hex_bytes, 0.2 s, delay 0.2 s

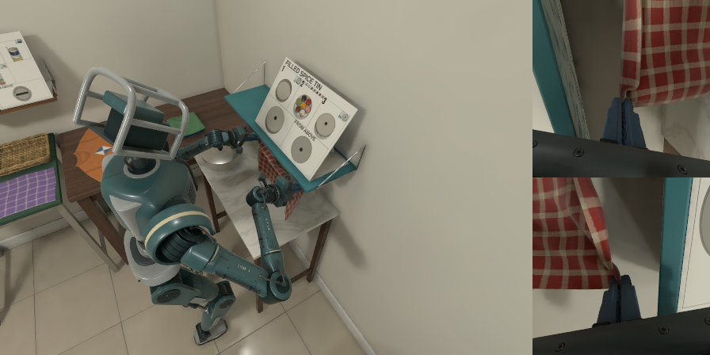R 141 843 715, 81 32 50, 19 -94 30, 2. L -38 851 1024, 82 34 47, -43 90 10, 2. Base. Camera 1084, 1 74 67, 100 -1 0

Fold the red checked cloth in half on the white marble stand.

7FC8047FD7FF8017E8FFF7FF7FB7FC800800800FFA800800800
